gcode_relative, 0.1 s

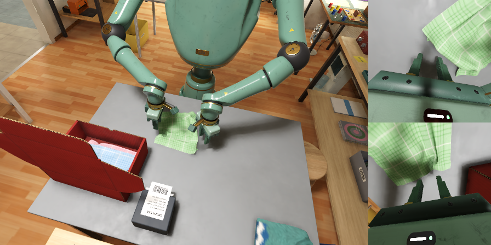R 420 -126 63, 0 0 -100, 100 1 0, 35. L 436 90 60, 1 0 -100, -77 -64 -1, 36. Base. Camera 943 77 784, -61 -10 -79, -23 97 6

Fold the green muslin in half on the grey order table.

T1 G91 G1 X-2.5 Y-0.4 Z1.4 A0.0 B0.0 C0.0 S31.6
T2 G91 G1 X-3.8 Y0.6 Z2.0 A-0.1 B-0.2 C-4.1 S35.6
